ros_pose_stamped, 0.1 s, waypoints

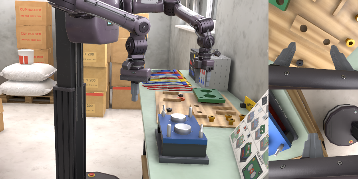R 370 -300 167, 0 0 -100, -100 -1 0, 0. L 585 123 165, 0 0 -100, 67 -74 0, 72. Base. Camera 719 -1338 491, -31 92 -26, 94 33 3
right_pose: {position: {x: 0.3696, y: -0.2998, z: 0.1667}, orientation: {x: -0.709, y: 0.705, z: -0.001, w: 0.002}}
right_gripper: {position: 0.0000}
left_pose: {position: {x: 0.5852, y: 0.1230, z: 0.1652}, orientation: {x: -0.932, y: -0.361, z: -0.001, w: 0.000}}
left_gripper: {position: 0.0724}
base: {forward: 0.0000, left: 0.0000, turn_left: 0.000}

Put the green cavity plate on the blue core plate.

right_pose: {position: {x: 0.3697, y: -0.3013, z: 0.1661}, orientation: {x: -0.709, y: 0.705, z: 0.000, w: 0.002}}
right_gripper: {position: 0.0004}
left_pose: {position: {x: 0.5866, y: 0.1392, z: 0.1596}, orientation: {x: -0.932, y: -0.362, z: -0.003, w: 0.001}}
left_gripper: {position: 0.0624}
base: {forward: 0.0000, left: -0.0002, turn_left: -0.001}
